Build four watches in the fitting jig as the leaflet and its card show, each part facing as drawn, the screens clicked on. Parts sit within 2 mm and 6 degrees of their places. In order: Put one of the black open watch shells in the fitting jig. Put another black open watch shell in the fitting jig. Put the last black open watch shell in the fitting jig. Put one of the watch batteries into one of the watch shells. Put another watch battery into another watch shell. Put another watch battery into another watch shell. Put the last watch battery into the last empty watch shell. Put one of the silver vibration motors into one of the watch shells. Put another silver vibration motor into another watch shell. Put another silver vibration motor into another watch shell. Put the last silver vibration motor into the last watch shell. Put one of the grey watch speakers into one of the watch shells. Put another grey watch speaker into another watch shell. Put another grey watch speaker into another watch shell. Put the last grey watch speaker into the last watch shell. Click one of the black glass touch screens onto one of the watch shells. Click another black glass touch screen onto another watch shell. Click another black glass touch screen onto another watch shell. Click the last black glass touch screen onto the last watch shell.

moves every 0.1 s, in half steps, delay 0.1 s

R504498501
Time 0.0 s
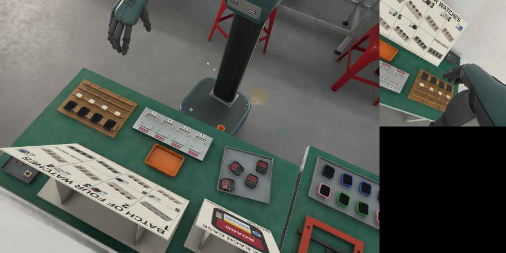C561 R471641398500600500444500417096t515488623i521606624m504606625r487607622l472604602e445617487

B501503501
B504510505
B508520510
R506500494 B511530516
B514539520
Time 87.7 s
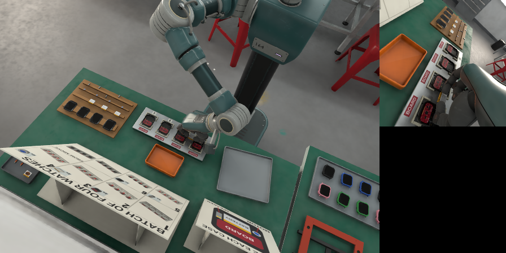C561 R518700348500600500412500548007t517531607i518561608m506545563r490543556l478542551e499622399

R528504490
R521504492
R516504495
R511502497
hold
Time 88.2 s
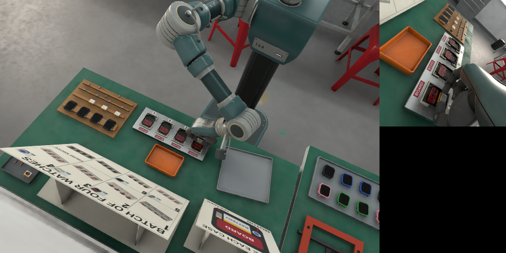C561 R524701345500600500412500548007t517531607i518561608m506545563r490543556l478542551e503624395

Rt500506496i501493497
hold
hold
hold
R501500503500498500500
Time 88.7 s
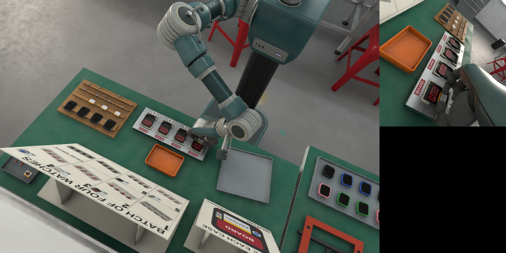C561 R525701345500600500412500548007t517531607i518562609m506545563r490543556l478542551e503624395

R497500503
R492502504500498500500
hold
R499504502
hold
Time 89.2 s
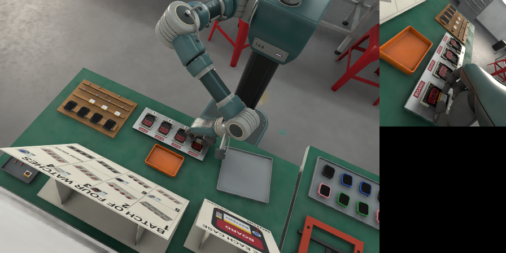C561 R523701346500600500411500546007t517531607i518562609m506545563r490543556l478542551e502624395

R502504501
R502504501
R502500501
hold
hold
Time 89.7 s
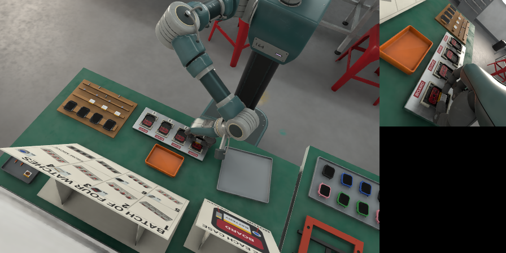C561 R523702346500600500411500546007t517531607i518562609m506545563r490543556l478542551e502624395

hold
hold
hold
hold
R504498501502500501500
R503496503
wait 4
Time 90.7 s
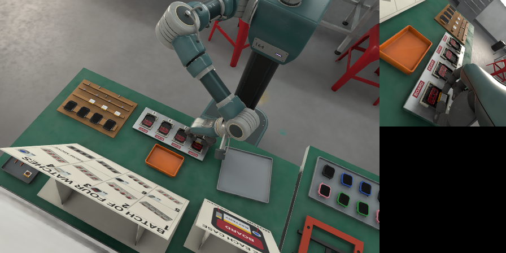C561 R523702346500600501411500546007t517531607i518562609m506545563r490543556l478542551e502624395

hold
hold
hold
R503500499
R505500497497502501500
R504500499497504501500
hold
R502498501
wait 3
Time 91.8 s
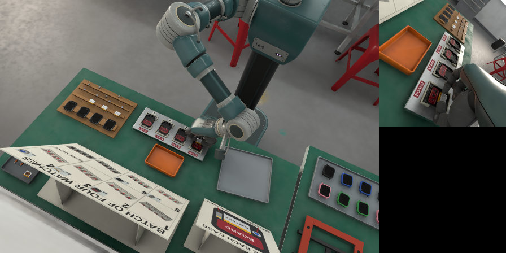C561 R523702346499600499412500548007t517531607i518562609m506545563r490543556l478542551e503624395

hold
R502500501503500499500
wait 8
Rt500503498i501496498
Rt500499500i500499500
Ri500501500
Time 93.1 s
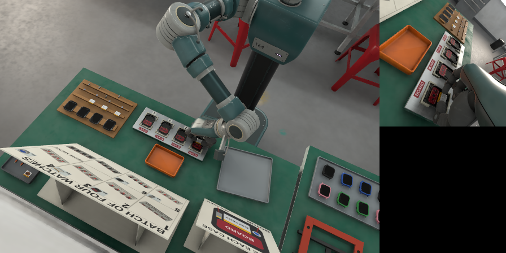C561 R523702346500600501412500548007t517531607i518562609m506545563r490543556l478542551e503625395

Rt500498500i500502500
Rt500497500i500504500m500500501
Rt500495500i499506499m500499505r500499502l500499501
Rt500497500m500500506r500498506l501498505
Rm500500506r500498504l500498504
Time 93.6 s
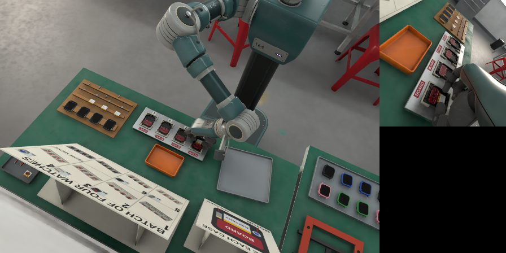C561 R523702346500600501412500548013t517527607i518566609m506544565r490543556l478542551e503625395

Rm500500506r500499506l501499506
Rm500499505r500499505
R502496501r500499505l501499504
R502492501r500500502l500500502
R504486501r500500501l500500501
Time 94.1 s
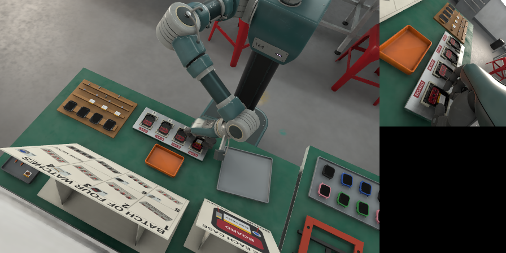C561 R523701346500600501412500548015t517526607i517568608m506543574r490540565l479539559e503624395

R506478506
R506478508
R503488505
R502496501
hold
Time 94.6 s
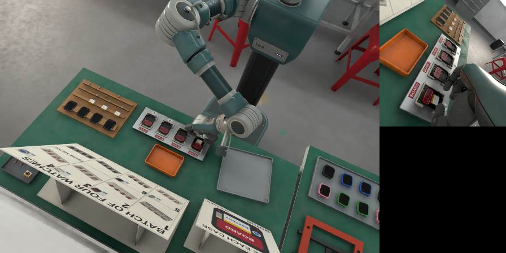C561 R524697347500600500412500548015t517526607i517568608m506543574r490540566l479539560e502622396

hold
R504492501
R502488501
R502490501
hold
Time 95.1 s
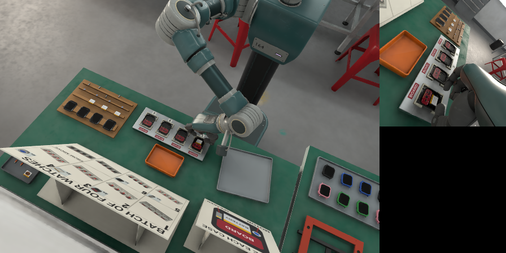C561 R524696347500600501412500548015t517526607i517568608m506543574r490540566l479539560e502621396

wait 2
Rt500499501i500501502
Rt500494508i498508510
Rt500481517i498522517
Rt499470515i498529513
Rt498470507i500523505
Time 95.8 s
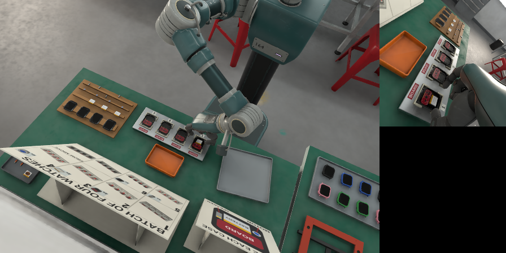C561 R524696347500600501412500548036t518513620i515586623m506543574r490540566l479539560e502621396

Ri501513499
Rt499492499i501506499
Rt499497499
hold
hold
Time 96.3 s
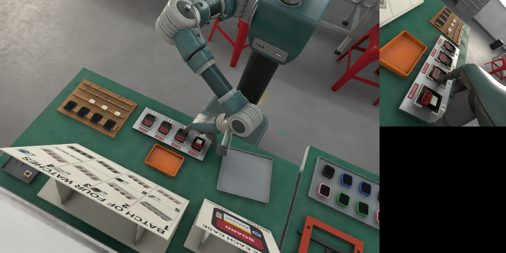C561 R524696347500600501412500548071t515488623i515605624m506543574r490540566l479539560e502621396

hold
R499500491500496500500t500508502i500492502
R493500481500492500500t500514502i500487502
R496500486500492500500t500516501i500484501
Rt500512500i500489500
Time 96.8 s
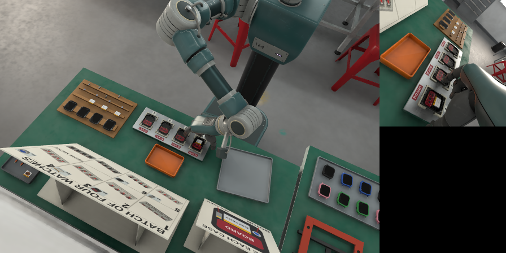C561 R523696344500600501411500545056t515498625i515594626m506543574r490540566l479539560e503622396

R502498501t500510500i500490500
Rt500502500i500495500
Rt500505500i500496500
Rt500501500i500499500
Rt500503500i500496500
Rt500503500
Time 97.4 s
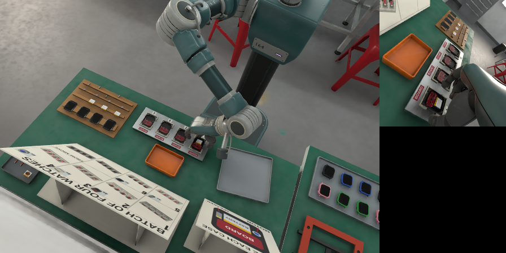C561 R523696344500600501410500544038t515510625i515582626m506543574r490540566l479539560e503621396

Rt500504500
Rt500504500
R504502501i500495500
R504510501t500499500i500499500
R504514501t500501500
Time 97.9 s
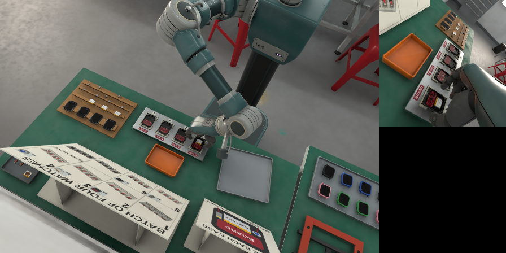C561 R523696344500600501410500544031t515515625i515577626m506543574r490540566l479539560e503622396

R502514501
R502512501t500501500i500501500
R502510501
hold
hold
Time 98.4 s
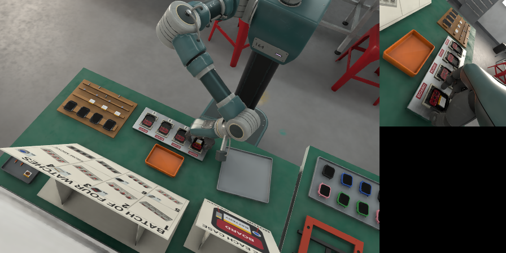C561 R523700344500600501410500544031t515515625i515578626m506543574r490540566l479539560e503624395

R504500501t500503500i500497500
Rt500505500i500495500
Rt500505500i500495500
Rt500505500i500494500
Rt500504500i500495500
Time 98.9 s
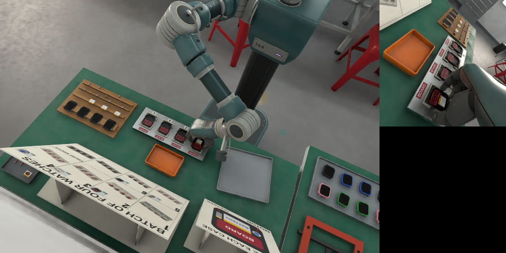C561 R523700344500600501410500544024t515520625i515574626m506543574r490540566l479539560e503624395

Rt500504500
Rt500503499i500495499
Rt501507498i501491498m500500497r500500497l500500497
Rt500507498i501490498l501500497
Rt500509499i501490498m500500497r500500497
Rm500500497r500500497l501501498
Rm500500497l501500498
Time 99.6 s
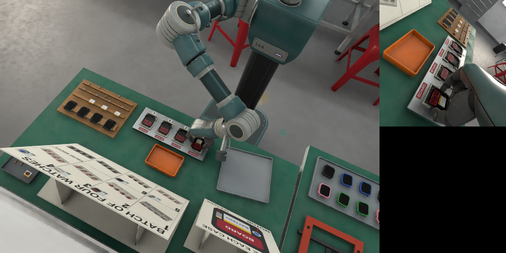C561 R523700344500600501410500544020t515522624i515571626m507543571r490540563l479539557e503624395

Ri501490498m500500497r500500497l500500498
R502496501m500500497r500500497l500500498
R502488501497500501500
R501478503496500499500m500500497r500501498l500501498
R501480504493500487500
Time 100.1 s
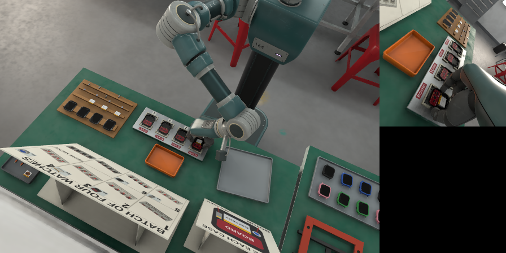C561 R523699344500600500410500544020t515522625i515571626m507543566r490540559l479540554e503623395

R497486503488500477500
R495490503486500472500t501509498m500501499r500501499l500501499
R497490503486502471500
R499492502486500471500
R497492501486500471500m500501499r499501499
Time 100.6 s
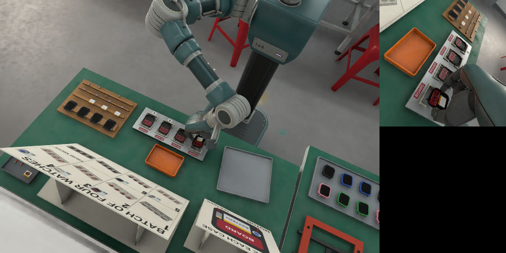C561 R523695344520598490413522543020t515522624i515571626m507544564r490541557l478541552e493623404

R497492503486500471500
R497494503487500473500
R499496502493500483500
hold
hold
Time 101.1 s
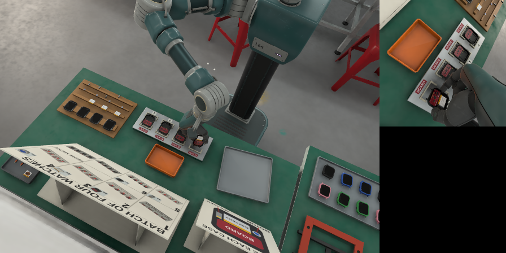C561 R522693344542588480421547539021t515522624i515571626m507545563r490542556l478542551e484627415

hold
hold
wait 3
R502502501
hold
R504504501
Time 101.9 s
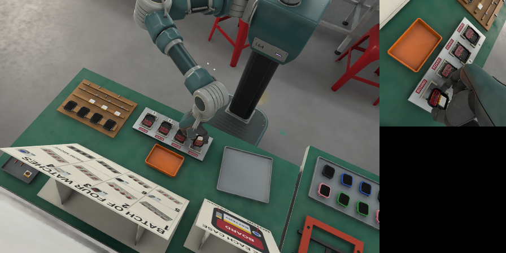C561 R522694344542588480421547539021t515522624i515571626m507545563r490542556l478542551e484627415

R504504501
hold
R504502499505500510500
R504502499511500520500
R509502499514500529500
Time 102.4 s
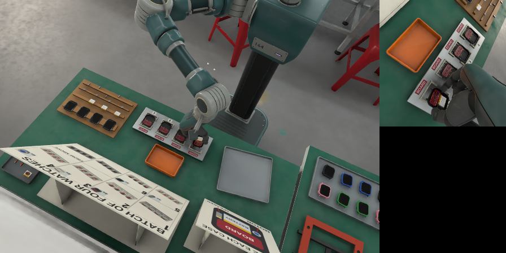C561 R522695344538591482419542540021t515522624i515571626m507545563r490542556l478542551e485627413

R509502499515500534500e545478451
R507502498515500534500e552478447
R507502498515500534500
R507504498513500531500
R508504500513500525500
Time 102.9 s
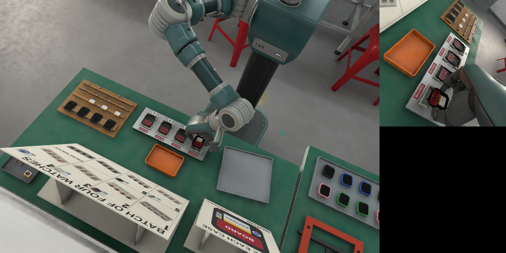C561 R523696344509599495411511544021t515522624i515571626m507545563r490542556l478542551e497622401

R506502502508500515500
R502502501
R502502501
R502504501
hold
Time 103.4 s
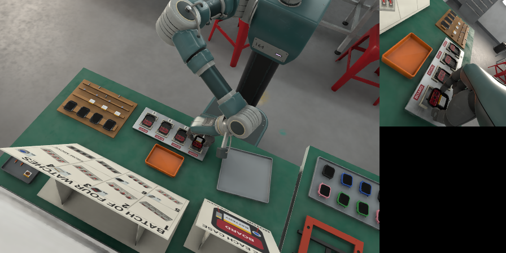C561 R523697344500600500410500544021t515522624i515571626m507545563r490542556l478542551e503622396

hold
R502500501
hold
hold
R504500501
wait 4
R502500501
R502502501498500499500
R502506501
R502506501
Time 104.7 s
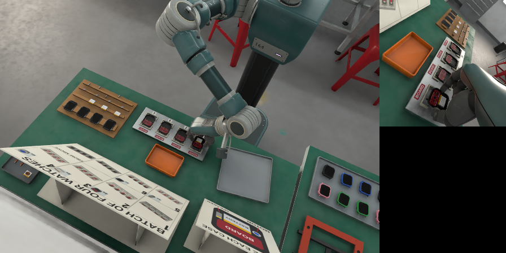C561 R523698344500600499410501544021t515522624i515571626m507545563r490542556l478542551e502622396

R502508501
R504508501
R504508501
R502506501
R502498501
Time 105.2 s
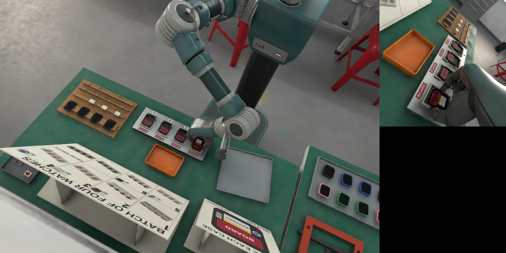C561 R523700344500600499410501544021t515522624i515571625m507545563r490542556l478542551e502623396

hold
hold
R504500501
hold
hold
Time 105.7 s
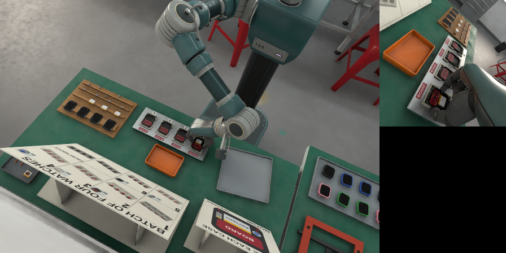C561 R523700344501600499410501544021t515522624i515571625m507545563r490542556l478542551e502623396

Rt500507499i501492499r500501499
Rt500503500i500497500
Rt500499500i500501500r500499500
Rt500499500r500499500
Rt500498500i500501500
Rt500497500i500502500
Rt500495500i500505500m500500501r500500501l500500501
Rt500496500i500505500m500499505r500499502
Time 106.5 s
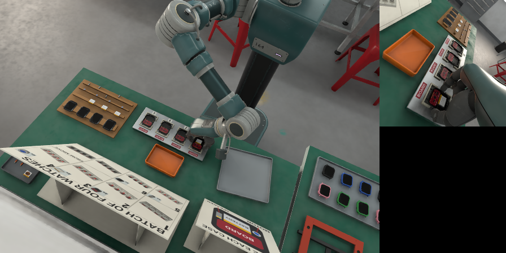C561 R523700344500600499410501544024t515520625i515573626m507545563r490542556l478542551e502623396

Rt500498500i500505500m500499506r500499506l501498505
Rm500500506r500499504l500499503
Rm500500506
R502494501m500499505r500500502l500500502
R502488501i500501499
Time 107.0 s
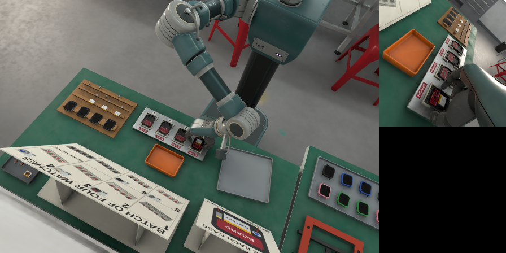C561 R523700344501600499410501544030t515516625i515579626m507544570r490540561l478540555e502623396

R502478501i500499500r500500502
R502472501i500498500m500500501r500500502l500500502
R502478501r500500502
Rr500500502
hold
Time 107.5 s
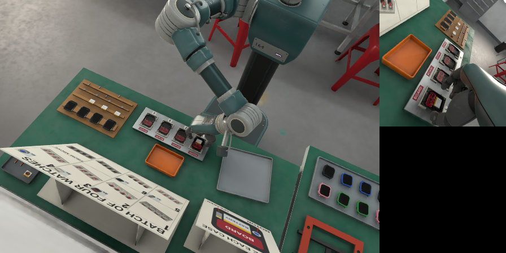C561 R523695344501600498410501544029t515516625i515578625m507543574r490540564l478540558e502621397

Rr500500501l501499501
hold
Rt500498501i500503501
Rt500490501i500512501
Rt500480500i500521500
Rt500476498i500523498
Rt500481497i500516497
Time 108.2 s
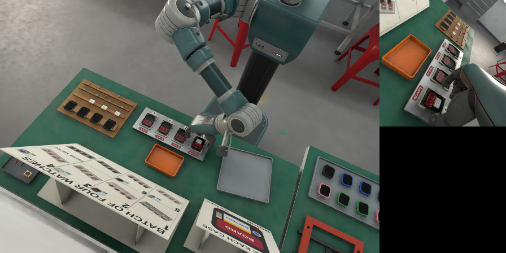C561 R523695344501600499410501544046t515506626i515590627m507543574r490540566l479539560e502621397

hold
hold
hold
R487496508t500507502i500498501
R466494517t500513502i500492502
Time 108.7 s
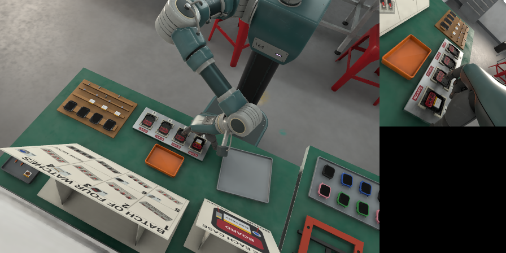C561 R523695344501600499410501544072t515488623i515606624m507543574r490540566l479539560e502621397

R442494526t500515500i500489502e477472535
R424496535t500512497i500488501e469468547
R412494542501502503500t500509492i500495499
R405498544t501511484i500498498
R403498543t501509486i500495490
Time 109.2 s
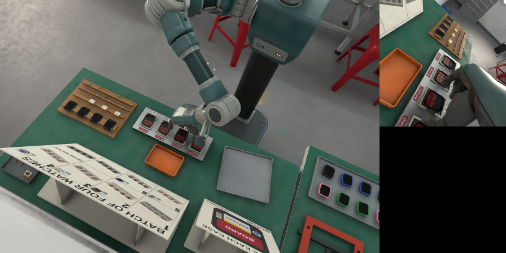C561 R506694352500600499411501545045t515507621i515590627m507543574r490540566l479539560e493616408

R403498543t501510490i500490484
R405498544t501511496i501490483
R402498545499502502500t501507499i502491491
R402498545i502490497
R402498545i501495500
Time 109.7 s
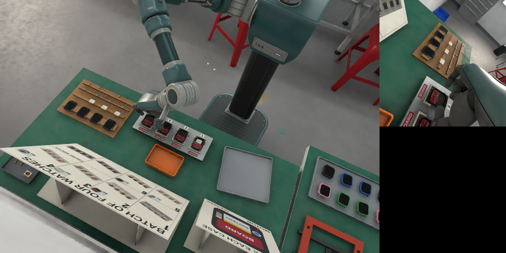C561 R479694363500600499411501545022t517523607i516577608m507543574r490540566l479539560e481617426

R405498544t500499500i500495500
R405498544502502501500t500500499
R403498543t500502500e480526552
R405500544t500501499i501497499m500500499e480536552
R414508542t500501500i500500499m499500500e482538545
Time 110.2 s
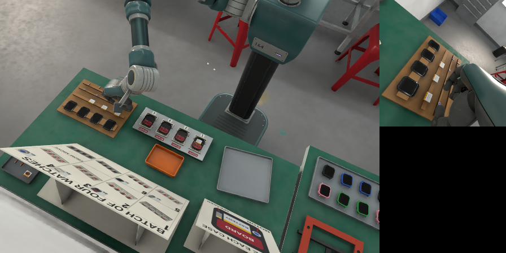C561 R452694375501600500411501546017t517524606i517569608m507543574r490540566l479539560e474621442

R426514536t500501500i500501500
R441522528499502502500m500500501
R458526520e494526513
R472524514e494528506
R482518511e496522507
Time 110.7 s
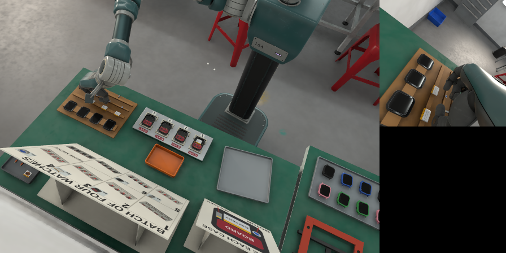C561 R433699383501600500412501547016t517526606i517569608m506543575r490540566l479539560e471628450

R492510504e497514501
hold
hold
R504498501
R502498501
R499504497
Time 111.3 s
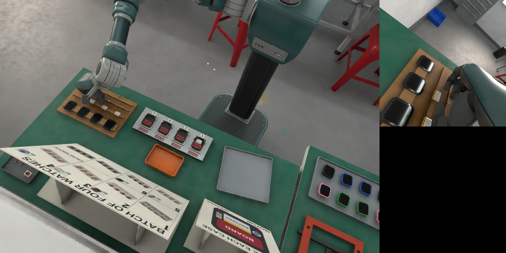C561 R430701385500600500412500547016t517526606i517569608m506543575r490540566l479539560e471631451

R494510494
R494510494
R497508497
R500508500
R502506501
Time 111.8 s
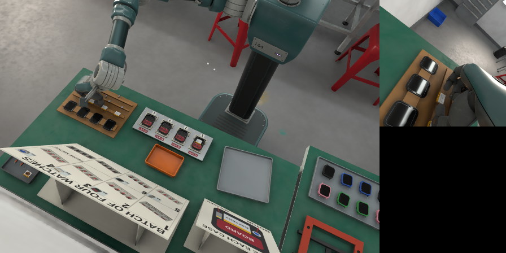C561 R428704383500600500412500547016t517526606i517569608m506543575r490540566l479539560e471632449

hold
hold
Rt500503500i500497500
Rt501505500i501495500
Ri501495500
